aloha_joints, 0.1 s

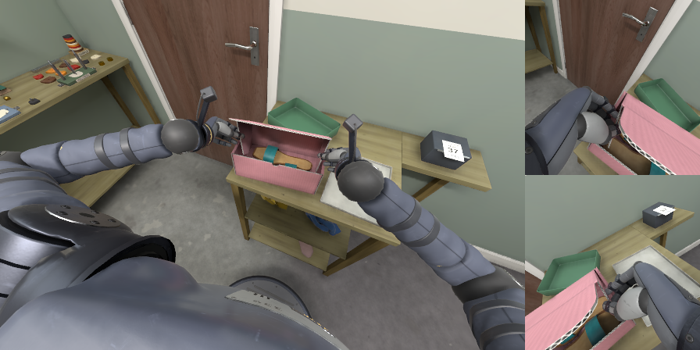R joints 47 23 -62 123 9 -94 133, 524 2 173, 43 64 -64, 73 -66 -17, 6, tips 15 34 125, 22 59 127, 4 51 124, -12 46 121, -28 49 109. L joints 21 74 -32 137 27 -66 135, 497 270 177, 53 -55 -64, -61 -78 17, 6, tips 19 -36 125, 21 -63 126, 4 -51 126, -13 -47 121, -28 -50 109. Torso joints 664. Base. Camera 117 28 585, 53 23 -81, 39 -92 0
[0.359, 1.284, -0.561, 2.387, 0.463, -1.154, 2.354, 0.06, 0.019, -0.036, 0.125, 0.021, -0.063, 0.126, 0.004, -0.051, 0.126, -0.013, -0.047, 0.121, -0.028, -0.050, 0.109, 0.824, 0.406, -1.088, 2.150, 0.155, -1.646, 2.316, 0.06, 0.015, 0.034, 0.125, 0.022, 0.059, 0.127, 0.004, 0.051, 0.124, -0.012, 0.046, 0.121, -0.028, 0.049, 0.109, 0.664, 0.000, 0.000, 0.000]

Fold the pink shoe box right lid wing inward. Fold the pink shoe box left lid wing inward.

[0.362, 1.282, -0.563, 2.379, 0.481, -1.139, 2.338, 0.24, 0.015, -0.019, 0.126, 0.021, -0.077, 0.128, 0.003, -0.072, 0.129, -0.015, -0.075, 0.126, -0.033, -0.075, 0.111, 0.825, 0.406, -1.089, 2.141, 0.172, -1.628, 2.303, 0.00, 0.015, 0.035, 0.125, 0.022, 0.058, 0.127, 0.004, 0.051, 0.124, -0.012, 0.046, 0.121, -0.027, 0.049, 0.109, 0.664, 0.000, 0.000, 0.000]
